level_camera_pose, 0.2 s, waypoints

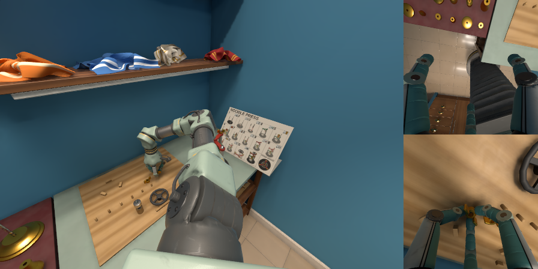R -250 597 550, 0 100 0, -70 0 -71, 16, tips 0 -16 145, 14 9 146, -13 7 145. L -421 309 -20, 0 100 0, 10 0 99, 142, tips 0 82 147, 71 -41 147, -71 -41 147. Base. Head -84 32. Camera 634, 0 53 85, 100 0 0
R437649388500600500430500429016t500500500i500500500m500500500 L395577245500600500510500599142t500500500i500500500m500500500 B500500500 E500500

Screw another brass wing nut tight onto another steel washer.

R437647388500600500430500429001t500509496i487492493m511495494
